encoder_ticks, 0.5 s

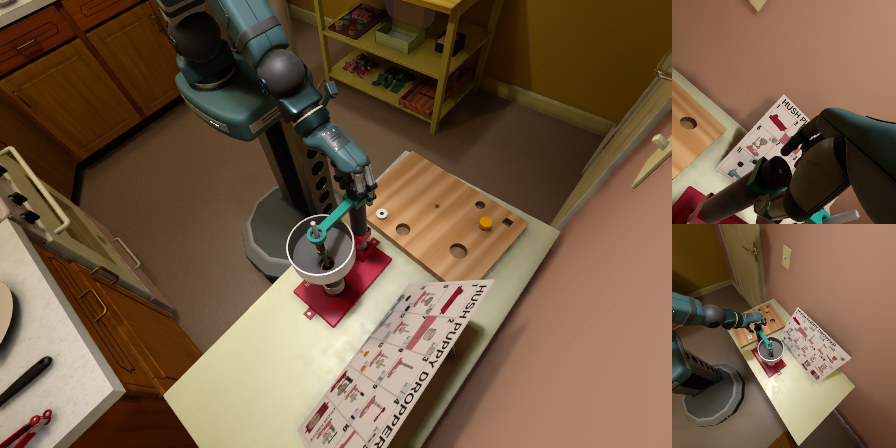R joints -83 17 121 -5 -5, 117 549 285, 7 18 -98, 6 98 19, 37, tips 15 11 124, 15 82 125, 6 44 74. Torso joints 668. Base. Camera 380 820 788, -31 -43 -85, -68 73 -11
1106,2241,3419,1987,1997,37,15,11,124,15,82,125,6,44,74,668,0,0,2048

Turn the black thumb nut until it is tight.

1094,2246,3358,2122,1824,38,15,10,124,15,83,125,6,44,74,668,0,0,2048
